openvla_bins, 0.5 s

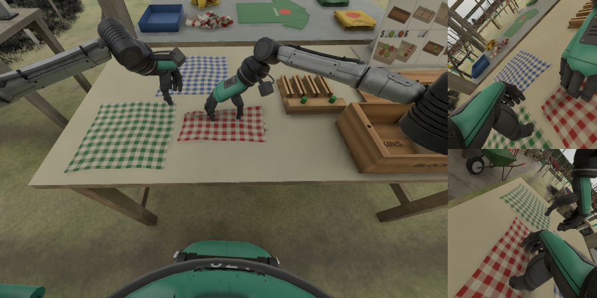R 6 -106 559, 2 55 84, -100 3 0, 67, tips 15 6 125, 21 88 125, 4 88 125, -13 89 122, -28 90 109. L -157 -173 540, 1 56 83, -20 81 -55, 51, tips 15 -14 124, 21 -80 126, 4 -80 125, -13 -81 122, -27 -83 110. Base. Head 3 49. Camera 454, -1 -55 -83

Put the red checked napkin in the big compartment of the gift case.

123 134 140 127 128 128 180 128 128 128 128 128 128 128 128 128 128 128 128 129 128 128 128 128 128 128 128 128 138 128 128 128 128 128 128 128 128 128 128 128 128 128 128 128 128 128 128 128 128
